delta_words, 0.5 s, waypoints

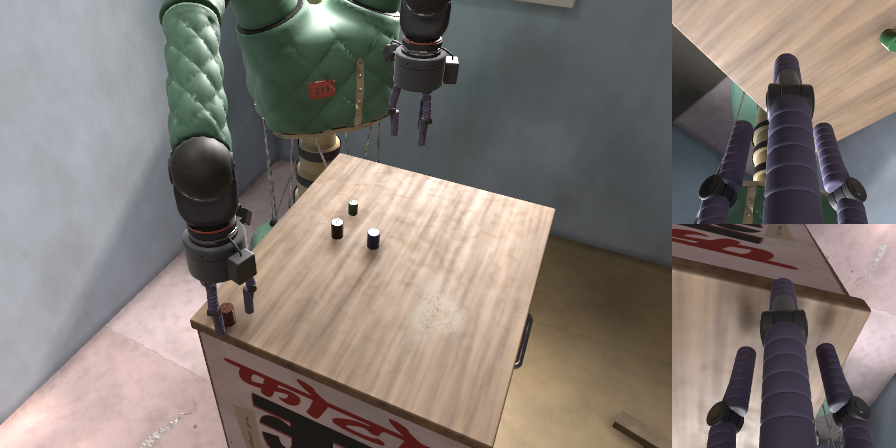R -161 598 517, 0 100 -7, -94 -2 -33, 51. L 139 474 835, 0 100 0, -60 0 -80, 51. Camera 619, 0 64 77, 100 0 0

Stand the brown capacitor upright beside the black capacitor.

R right 1 down 2 tipaway 0 close 40 L right 0
